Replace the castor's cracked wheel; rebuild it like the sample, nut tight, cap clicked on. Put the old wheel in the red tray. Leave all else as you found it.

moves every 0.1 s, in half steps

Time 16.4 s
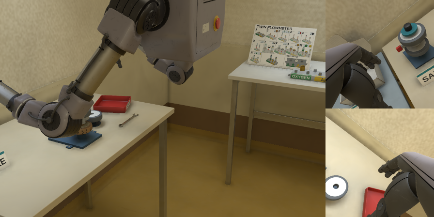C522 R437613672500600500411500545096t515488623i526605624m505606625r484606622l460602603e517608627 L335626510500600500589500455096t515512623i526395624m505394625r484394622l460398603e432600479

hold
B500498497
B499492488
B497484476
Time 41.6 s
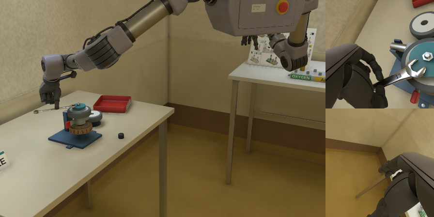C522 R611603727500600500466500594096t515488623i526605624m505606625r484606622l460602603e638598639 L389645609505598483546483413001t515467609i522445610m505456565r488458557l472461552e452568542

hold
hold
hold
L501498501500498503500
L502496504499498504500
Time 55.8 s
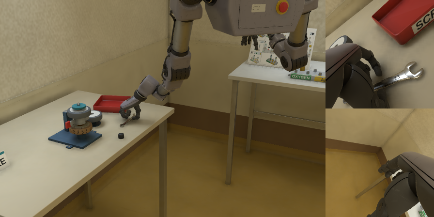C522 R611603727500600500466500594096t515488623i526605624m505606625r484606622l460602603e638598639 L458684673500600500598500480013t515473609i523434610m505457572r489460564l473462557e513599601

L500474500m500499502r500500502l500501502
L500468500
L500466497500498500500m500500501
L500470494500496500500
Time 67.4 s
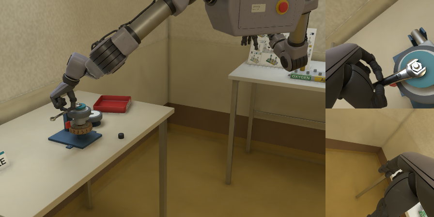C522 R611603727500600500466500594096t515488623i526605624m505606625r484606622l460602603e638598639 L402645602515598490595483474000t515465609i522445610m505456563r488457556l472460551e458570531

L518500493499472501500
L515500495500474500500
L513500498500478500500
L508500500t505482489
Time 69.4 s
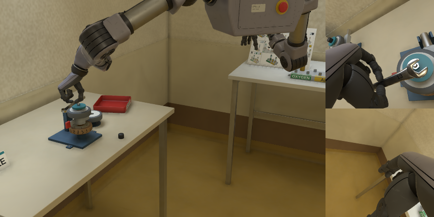C522 R611603727500600500466500594096t515488623i526605624m505606625r484606622l460602603e638599639 L411635602515599493599484494001t516467609i521446609m505455563r488457556l472460550e454561528

L554504580502504504500t502493496
L557514582502504504500
L555520578502504504500
L555526578503504506500
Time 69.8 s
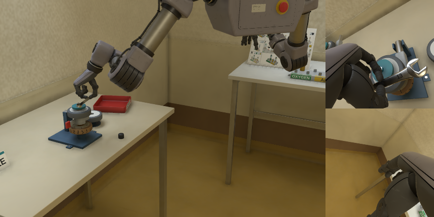C522 R611603727500600500466500594096t515488623i526605624m505606625r484606622l460602603e638599639 L422637619513599494599487491001t516467609i522446610m505455563r488457556l472460550e473589543

L554528577503504506500
L554532577503504506500
L551534577503506506500
L551538574503506506500
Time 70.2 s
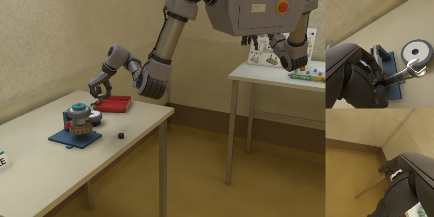C522 R611603727500600500466500594096t515488623i526605624m505606625r484606622l460602603e638599639 L433644635509600496599491488001t516467609i522446610m505455563r488457556l472460550e492602561

L548538571503504506500
L550542573503504506500
L547544570503504506500
L547550567503504506500
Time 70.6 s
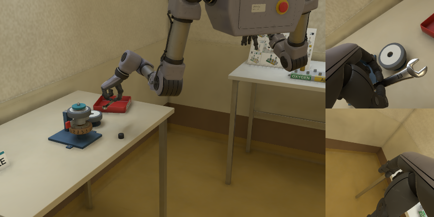C522 R611603727500600500466500594096t515488623i526605624m505606625r484606622l460602603e638599639 L443652650505600497599495485001t516467609i522446610m505455563r488457556l472460550e506605576

L547554567503504506500
L544556564504504504500
L541562561504504504500
L538568553504502504500
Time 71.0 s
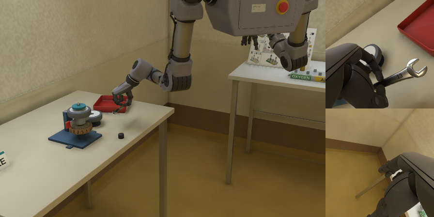C522 R611603727500600500466500594096t515488623i526605624m505606625r484606622l460602603e638598639 L452664663501600499598498482001t516467609i522446610m505455563r488457556l472460550e514604588

L533574546503502503500
L523572533
L513564521
L506548508
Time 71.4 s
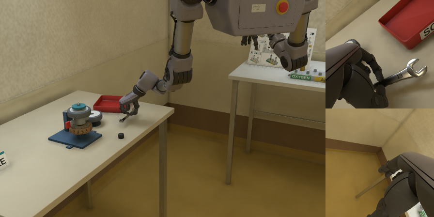C522 R611603727500600500466500594096t515488623i526605624m505606625r484606622l460602603e638598639 L458679671500600499598500481001t516467609i522446610m505455563r488457556l472460550e514601598

L503532503
L497520500
L497512500
L499506499
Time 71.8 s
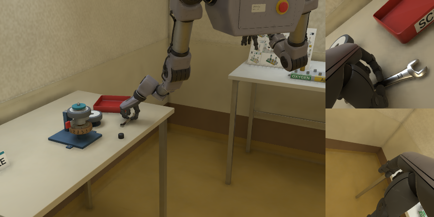C522 R611603727500600500466500594096t515488623i526605624m505606625r484606622l460602603e638598639 L458684672500600500598500481001t516467609i522445611m505455563r488457556l472460550e513599601

hold
hold
L500502500
hold
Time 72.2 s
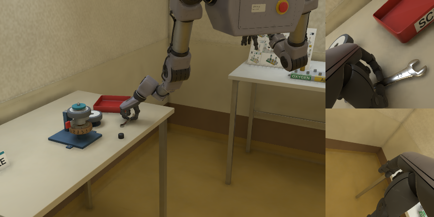C522 R611603727500600500466500594096t515488623i526605624m505606625r484606622l460602603e638598639 L458684671500600500598500481001t516466608i522444611m505455563r488457556l472460550e513599601

hold
Lt501495498i500504497
Lt500498499i500502499
Lt500501500i500499500
hold
Lt500502500i500499500
Li500498500
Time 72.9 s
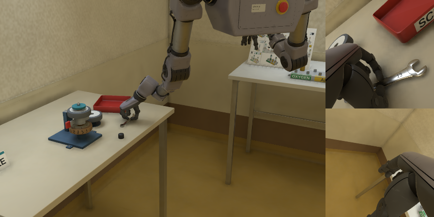C522 R611603727500600500466500594096t515488623i526605624m505606625r484606622l460602603e638598639 L458685671500600500598500481003t516468608i522443611m505455563r488457556l472460550e513599601

Lt500504500i500496500
Lt500506500i501492499m500501503r500501503l500501503
Lt500505500m500501507r500502506l501502505
Lt500502500m500501508r500503507l501503506
